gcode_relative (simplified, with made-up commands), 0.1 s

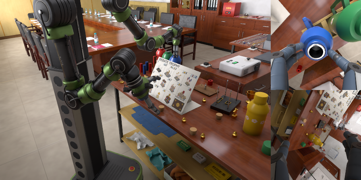R 459 -124 357, 25 76 -60, -28 65 70, 126, tips 0 -75 146, 12 74 147, -12 74 147. L 271 829 224, 0 -1 -100, -26 96 -1, 57, tips 0 37 145, 12 -37 147, -12 -36 147. Base. Camera 730 -830 776, -41 79 -46, 90 44 -5

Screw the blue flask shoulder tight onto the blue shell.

T2 G91 G1 X-0.8 Y0.4 Z-0.1 A-0.2 B0.3 C12.1 S59.4
T2 M100 (thumb) 0.0 -2.0 1.0
